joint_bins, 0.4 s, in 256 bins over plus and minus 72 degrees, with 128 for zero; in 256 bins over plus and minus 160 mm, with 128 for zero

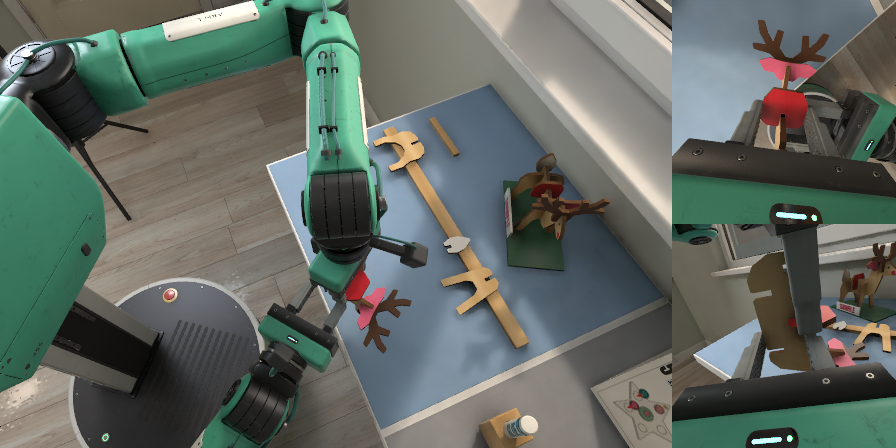R joints 31 21 -55 112 69 -24 152, 504 133 128, 26 96 -1, 96 -26 1, 45. L joints 88 39 -82 112 90 -94 57, 532 136 156, 2 -3 -100, -27 -96 2, 49. Torso joints 577. Base. Camera 612 -102 798, -17 45 -88, 96 26 -6

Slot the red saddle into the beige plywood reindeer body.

128 128 128 128 128 128 128 82 128 129 128 131 128 128 130 91 128 128 128 128
